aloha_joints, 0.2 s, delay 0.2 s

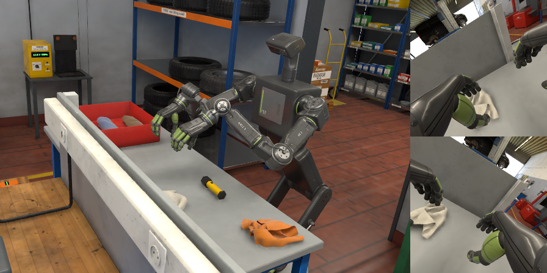R joints 60 19 -40 95 27 -86 46, 616 -77 1051, 21 18 -96, 98 0 21, 57, tips 15 11 125, 21 83 125, 4 83 125, -13 83 121, -28 86 109. L joints 62 19 -43 95 28 -86 47, 614 71 1051, 20 -18 -96, -98 1 -20, 57, tips 15 -11 125, 21 -83 125, 4 -83 125, -12 -83 121, -28 -85 110. Torso joints 430. Base. Camera 1377 1360 1670, -52 -78 -36, -84 53 8
[1.076, 0.326, -0.746, 1.652, 0.493, -1.496, 0.829, 0.59, 0.015, -0.011, 0.125, 0.021, -0.083, 0.125, 0.004, -0.083, 0.125, -0.012, -0.083, 0.121, -0.028, -0.085, 0.110, 1.044, 0.326, -0.697, 1.663, 0.470, -1.501, 0.798, 0.59, 0.015, 0.011, 0.125, 0.021, 0.083, 0.125, 0.004, 0.083, 0.125, -0.013, 0.083, 0.121, -0.028, 0.086, 0.109, 0.430, 0.000, 0.000, 0.000]

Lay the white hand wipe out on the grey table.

[1.077, 0.325, -0.747, 1.650, 0.492, -1.497, 0.829, 0.60, 0.015, -0.011, 0.125, 0.021, -0.082, 0.125, 0.004, -0.082, 0.125, -0.012, -0.083, 0.121, -0.028, -0.085, 0.110, 1.043, 0.327, -0.696, 1.663, 0.472, -1.500, 0.797, 0.59, 0.015, 0.011, 0.125, 0.021, 0.082, 0.126, 0.004, 0.082, 0.125, -0.013, 0.083, 0.121, -0.028, 0.086, 0.109, 0.430, -0.001, 0.074, 0.000]
